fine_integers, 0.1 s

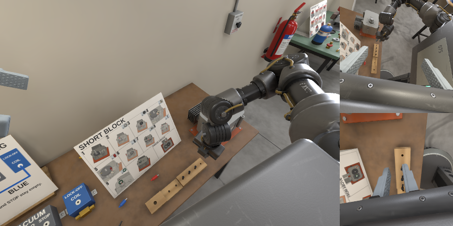R 343 -316 141, 14 -3 -99, -93 -36 -12, 25. L 332 68 664, -13 -81 -57, -97 -3 26, 110. Base. Camera 118 -36 804, 57 -30 -77, -47 -88 0
34280,-31641,14126,-25390,17462,-2050,2464,33151,6804,66445,17066,-14503,6114,11000,0,0,0

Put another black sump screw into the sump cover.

33587,-29554,12423,-28688,12313,-887,2464,33167,6830,66436,17062,-14497,6120,11000,0,0,1
